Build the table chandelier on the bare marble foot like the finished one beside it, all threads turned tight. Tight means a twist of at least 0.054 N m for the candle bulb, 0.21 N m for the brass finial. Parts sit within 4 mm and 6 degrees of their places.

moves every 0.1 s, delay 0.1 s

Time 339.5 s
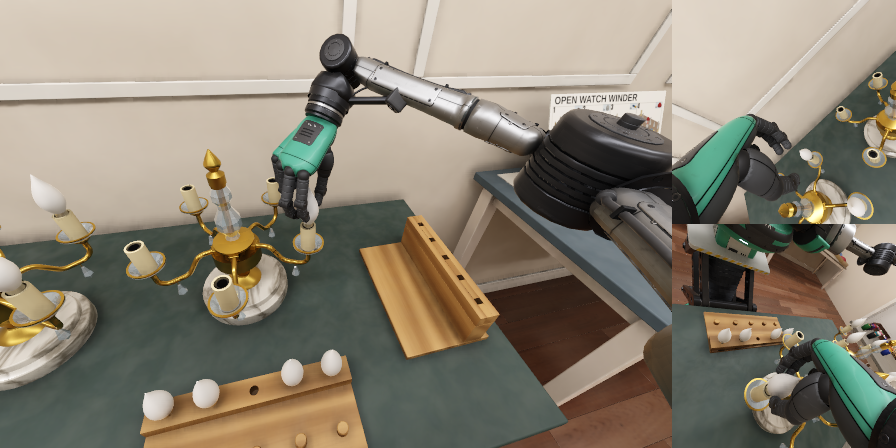C540 R492568340498600500446498416031t515524624i524570625m506570626r490540566l479539560e564530309 L391514320501600500505500400035t515478625i523428626m507428625r490460566l478461559e379518232 E486532

R501500500499550500500t501506499i500498500e549499488
R501500500498557501500t501507499i500497500m500496499r500500497l501500497
R501500499498557501500t500507499i500496500m500495499r500500497
R500500499499555501500t500508498i499495499m500494498r500500497l500500498e538487481
R500500500499553501500t501510498m500493498r500500497l500500498
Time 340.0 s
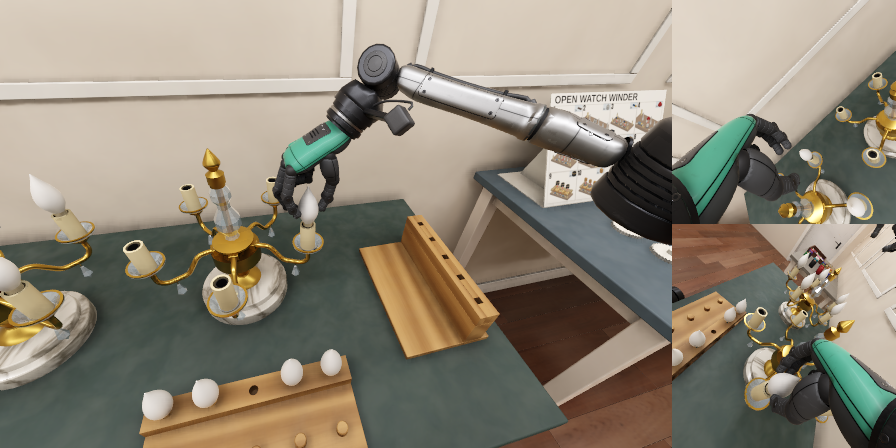C540 R492568340498600500402498480029t515526624i524569625m506570625r490540562l479539556e585529303 L391514320501600500505500400035t515478625i523428626m507428625r490460566l478461559e379518232 E486532

R500500500499551501500i499495499r500500497l500501498
R500500500499549500500t501511498i500493499m499491498r500501497l500501498
R500501500499549500500l500501498
R500501500499550500500t500511497e489481502
R500501500499552500500m500492497r499501499l500501499
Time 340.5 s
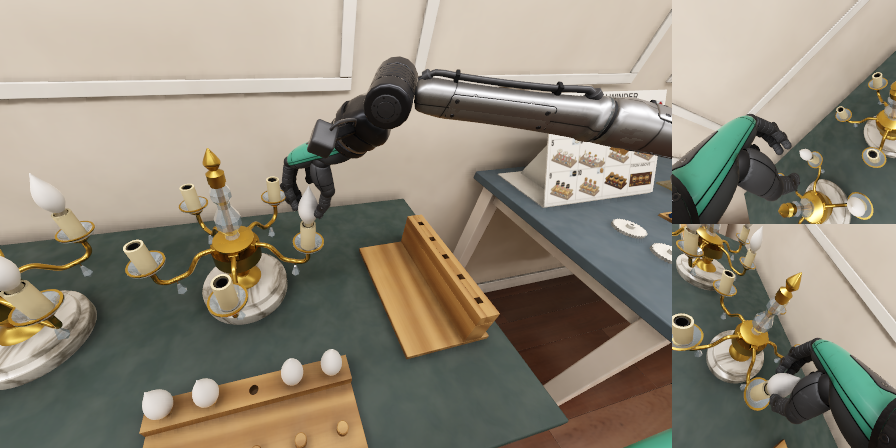C540 R492568340498600500418499557028t516526624i524569625m506569625r491540558l479540553e592521298 L391514320501600500505500400035t515478625i523428626m507428625r490460566l478461559e379518232 E486532

R500501501498555500500
R500500501499545501500t499510498i499494499m500493498r500501499l500501499e469485510
R500500500500524500500m500493498r500501499
R501500500t500512497r500502499
Rt500507498i499498499m500496498
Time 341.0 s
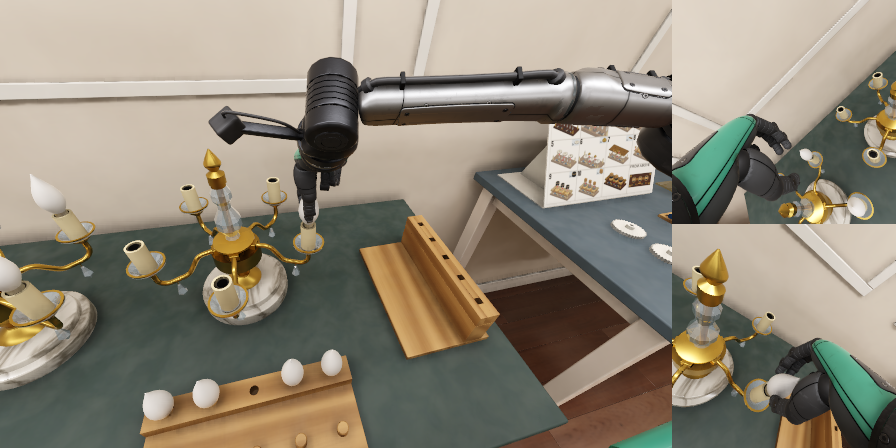C540 R491568340497600500487499599028t515525624i524568625m506568625r490541557l478541551e581513302 L391514320501600500505500400035t515478625i523428626m507428625r490460566l478461559e379518232 E486532

Rt500508498i499497499
Rt500504499i500498499m500498499
R501501500499499500500t499500500i500499500m500500501r500499500
R501501500499497500500t499499500i500501500m500501500
R501501500500497500500t499499500i500501500m500501500
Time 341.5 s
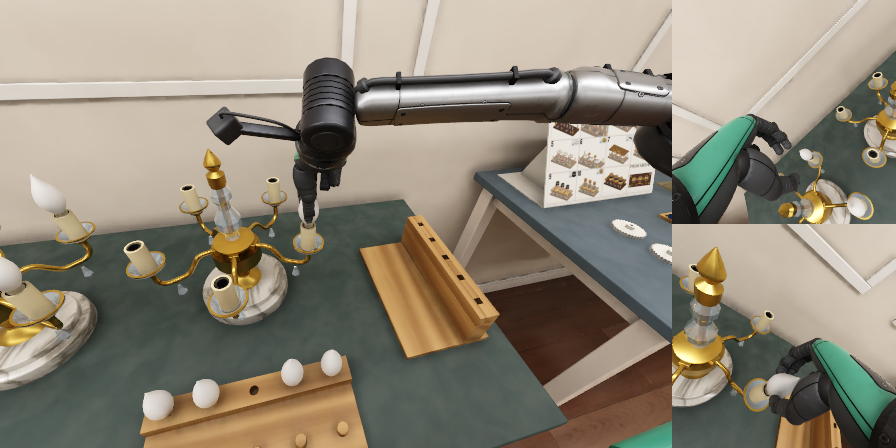C540 R491568340498600500488500599029t516525624i524568625m507569625r490543556l478542551e581513302 L391514320501600500505500400035t515478625i523428626m507428625r490460566l478461559e379518232 E486532

R501501499500485500500t500498500i500502500m500502500
R500500499501465500500t500497500i500503500m500503500
R501500499501450501500t500495500i500505500m500504500r500499504l500499503
R501499499501447501500t500497500r500499503e527516490
R501498500501449501500i500502500r500499507l501497504
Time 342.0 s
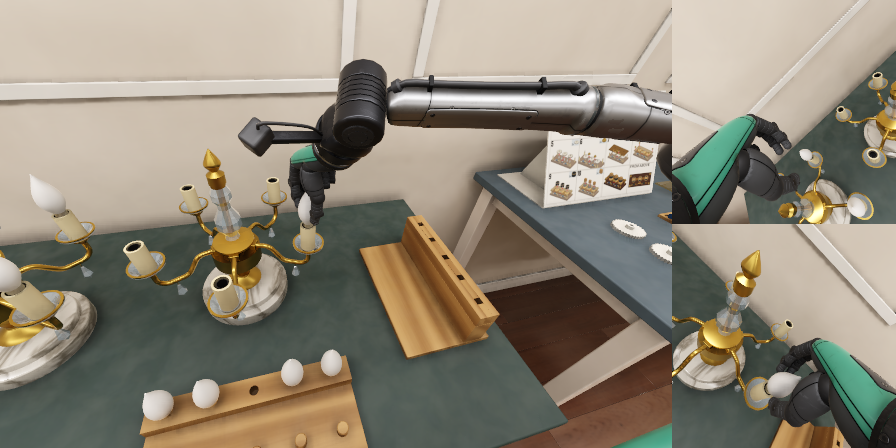C540 R491569340498600499448500585037t515521624i524573625m507573625r490542557l478541552e589518299 L391514320501600500505500400035t515478625i523428626m507428625r490460566l478461559e379518232 E486532

R500498501502451501500l501499504
R499498501502451501500l500500503
R500499501501449501500r500500502l500500503e487524511
R500499500501445501500r500500502
R501500500501443501500
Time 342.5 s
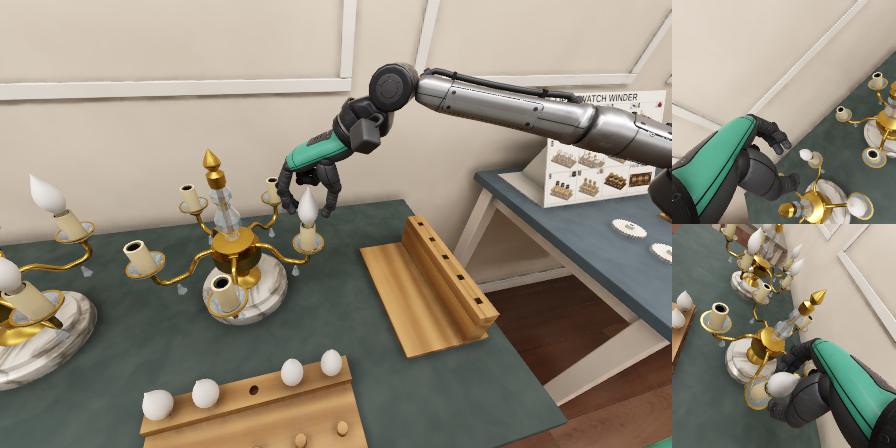C540 R492569340499600500401499514040t515519624i524575625m507574625r490540564l478539558e591527300 L391514320501600500505500400035t515478625i523428626m507428625r490460566l478461559e379518232 E486532

R500499500502442501500l500500501
R499499500502442500500e448502518
R499500500502443500500e445494514
R499499500501460500500
R500499500501482499500
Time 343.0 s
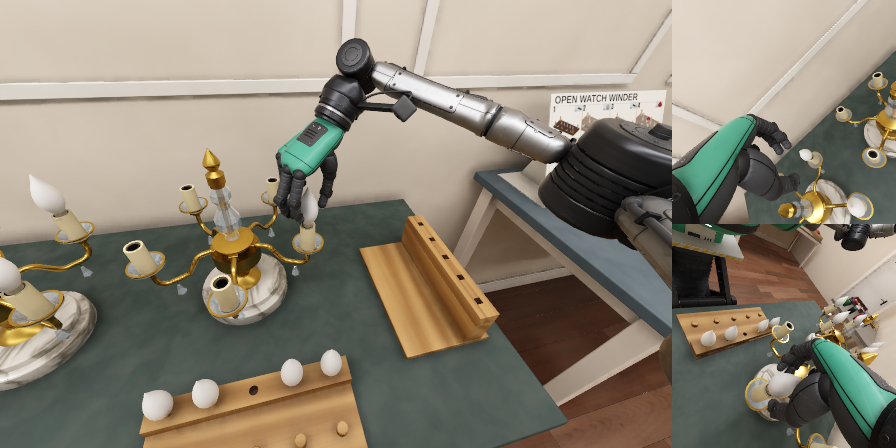C540 R492569340497600499436497423041t515519624i524575625m507574625r490541566l478539559e569531308 L391514320501600500505500400035t515478625i523428626m507428625r490460566l478461559e379518232 E486532

hold
hold
hold
hold
R498499500500501500500t500504500i500496500m500495500
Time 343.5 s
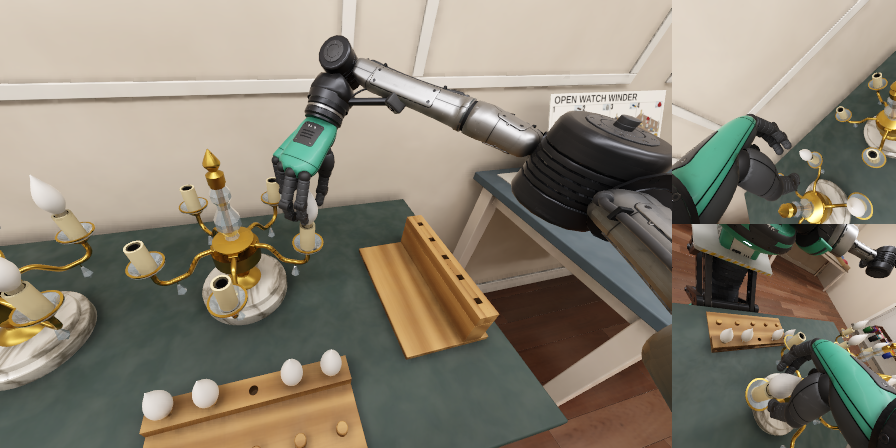C540 R492569340497600499449498414041t515519624i524575625m507574625r490541566l478539559e564531309 L391514320501600500505500400035t515478625i523428626m507428625r490460566l478461559e379518232 E486532

R498499499500502500500t500509500i500490500
R499499499500503500500t500504500i500495500m500494500
R500499500500503500500t499500500i499495500m500494500
R500500500500503500500t500503499i499498499m500498499
R500500500500503500500t501512498i499495499m499496498r500500498l501500498
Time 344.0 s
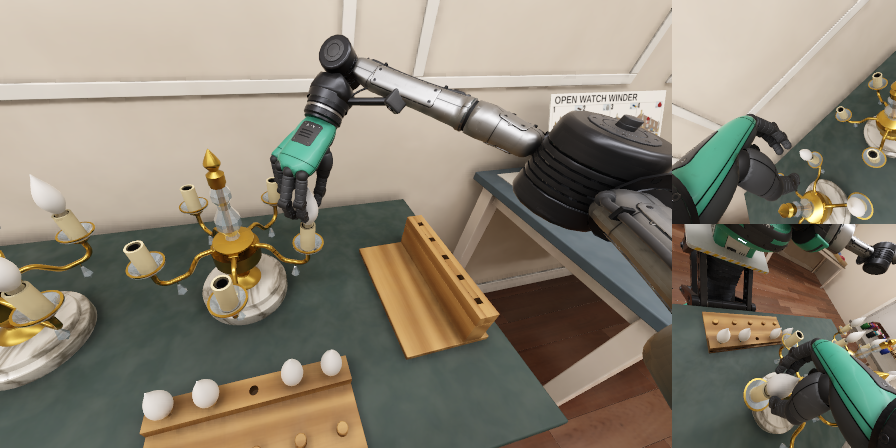C540 R491568340497600499446498416030t515523624i524568626m507569626r490541566l478539559e564531309 L391514320501600500505500400035t515478625i523428626m507428625r490460566l478461559e379518232 E486532

R500500500500503500500t502520495i499493498m499493497r500500497
R500500500500504500500t502520495i499492498m500492497l501501497
R500500500500510500500i499490498m500490497r500500497
R500500500500517500500r500500497l501500498e518498497
R500500500500521500500t501519495r500500497l500500498
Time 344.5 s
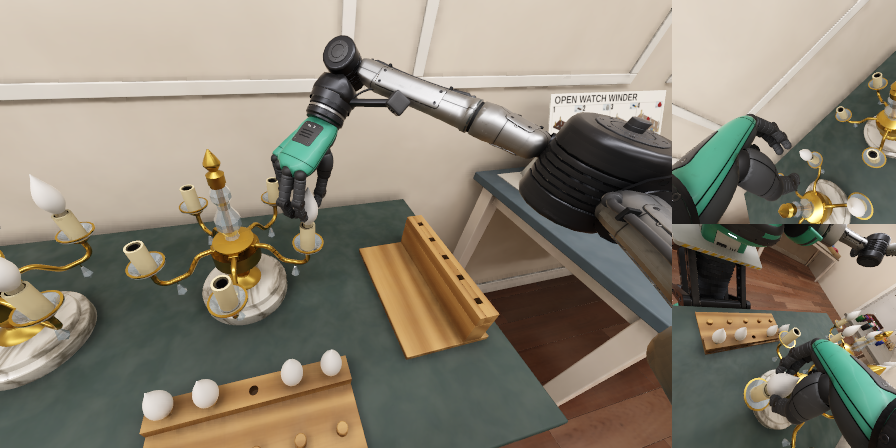C540 R491569340498600500438498421027t516526624i524567625m506568625r490541562l479540556e567531309 L391514320501600500505500400035t515478625i523428626m507428625r490460566l478461559e379518232 E486532

R500500500499521500500r500500497l500500498
R500500500499521501500
R500500500499519501500r500501497l500501498
R500500499500512500500
R500500499500505500500
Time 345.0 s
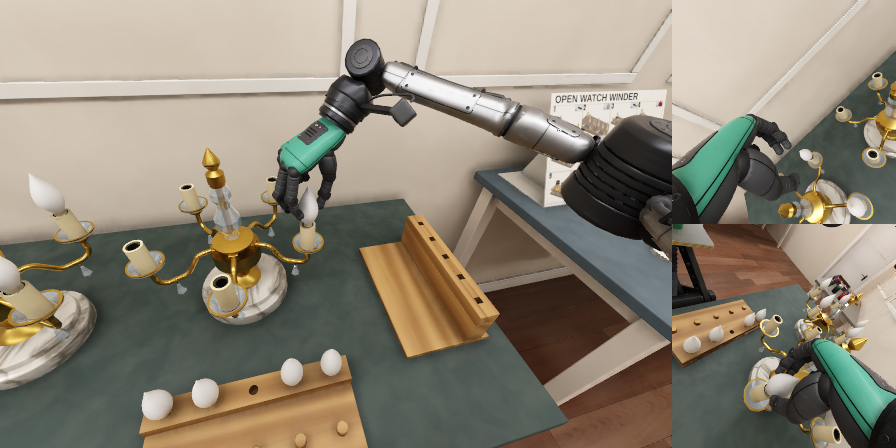C540 R491568340497600499414497449027t515525624i524567626m506568625r491541558l479540553e577531306 L391514320501600500505500400035t515478625i523428626m507428625r490460566l478461559e379518232 E486532

R500500500r499501499l500501499
hold
R500500500500501500500
R500500500500508500500e507496497
R501500500500516500500
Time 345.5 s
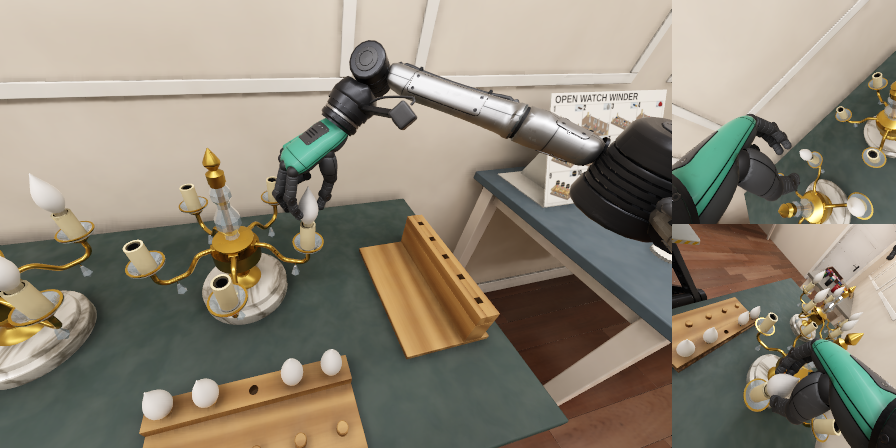C540 R491568340497600499411497454027t515525624i524567626m506568625r490542556l478542551e579531306 L391514320501600500505500400035t515478625i523428626m507428625r490460566l478461559e379518232 E486532

R501500500500520500500
R501500500499521500500
R501500500499520500500
R501500500500519500500
R500500500500512500500
